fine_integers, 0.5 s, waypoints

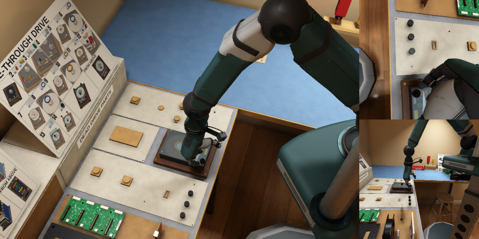R 298 312 87, 8 -60 -80, -11 79 -60, 48, tips 15 3 124, 15 90 126, 6 44 74. Base. Camera -340 606 1145, 59 -19 -79, -31 -95 0
29835,31210,8724,-2040,29305,-9792,4845,1532,332,12436,1531,8978,12550,645,4374,7396,0,0,0

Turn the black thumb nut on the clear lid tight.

30906,32091,8703,-16019,21275,-7103,4789,1520,282,12433,1499,8949,12549,569,4391,7393,16,2,1
